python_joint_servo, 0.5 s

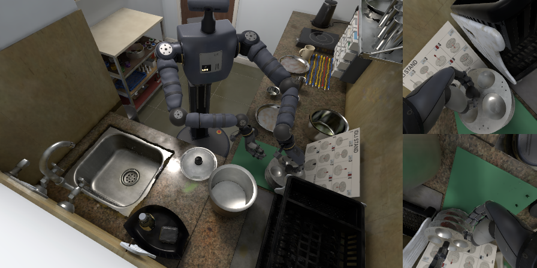R joints 63 5 -87 83 32 -59 -127, 596 149 116, 80 56 -20, -17 -11 -98, 18, tips 15 30 124, 21 64 126, 4 63 125, -13 64 122, -28 66 109. L joints 73 25 -73 66 35 -88 83, 704 229 155, 0 0 -100, -71 -70 0, 30, tips 15 -26 124, 23 -71 125, 6 -70 125, -10 -40 66, -21 -39 59. Torso joints 770. Base. Camera 1012 -303 1028, -56 16 -81, 26 96 1
right.servo_j([1.101, 0.085, -1.516, 1.444, 0.554, -1.025, -2.222])
right.gripper.move(0.018)
right.move_thumb(0.015, 0.030, 0.124)
right.move_index(0.021, 0.064, 0.126)
right.move_middle(0.004, 0.063, 0.125)
right.move_ring(-0.013, 0.064, 0.122)
right.move_little(-0.028, 0.066, 0.109)
left.servo_j([1.267, 0.430, -1.270, 1.152, 0.610, -1.533, 1.453])
left.gripper.move(0.030)
left.move_thumb(0.015, -0.026, 0.124)
left.move_index(0.023, -0.071, 0.125)
left.move_middle(0.006, -0.070, 0.125)
left.move_ring(-0.010, -0.040, 0.066)
left.move_little(-0.021, -0.039, 0.059)
torso.move(0.770)
base.move(0.000, 0.000, 0.000)

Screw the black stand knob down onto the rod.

right.servo_j([1.101, 0.086, -1.516, 1.445, 0.553, -1.026, -2.221])
right.move_thumb(0.015, 0.030, 0.125)
right.move_ring(-0.013, 0.064, 0.121)
left.servo_j([1.239, 0.654, -1.255, 1.272, 0.990, -1.020, 0.515])
left.gripper.move(0.009)
left.move_thumb(0.020, -0.068, 0.104)
left.move_index(0.021, -0.048, 0.117)
left.move_middle(0.005, -0.047, 0.115)
left.move_ring(-0.010, -0.040, 0.061)
left.move_little(-0.020, -0.040, 0.055)
